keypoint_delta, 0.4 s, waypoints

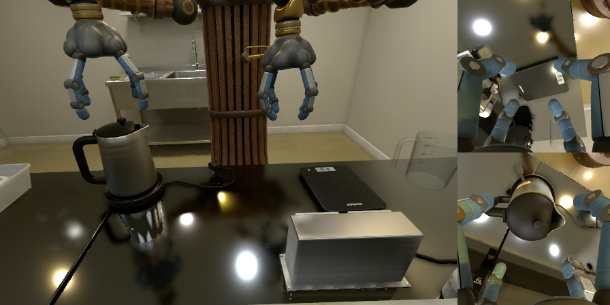R -306 143 580, 0 100 0, 95 0 -30, 161, tips 0 -90 179, 90 0 179, 0 90 179, -90 0 179. L 155 190 596, 7 99 -10, -44 12 89, 89, tips 0 57 179, 51 0 179, 0 -51 179, -51 0 179. Camera 431, -2 47 88, 100 4 0

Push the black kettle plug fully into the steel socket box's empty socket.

R494518506497499507501501489t500500500i500500500m500500500r500500500 L446524524538499485472499502t500488497i489500497m500511497r511500497
